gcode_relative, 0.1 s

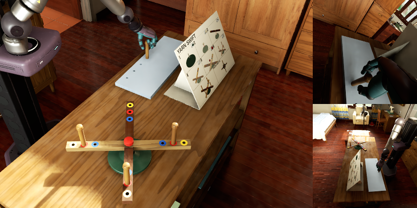R 502 367 93, 0 0 -100, 76 64 0, 30, tips 15 24 124, 24 69 125, 6 69 125, -10 40 66, -21 39 59. Camera 929 -912 979, -20 69 -69, 96 29 2

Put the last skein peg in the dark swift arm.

G91 G1 X0.0 Y0.0 Z0.0 A0.0 B0.0 C0.0 S22.3
M100 (thumb) 0.0 1.4 0.0
M100 (index) 0.0 -1.9 0.0
M100 (middle) 0.0 -1.9 0.0
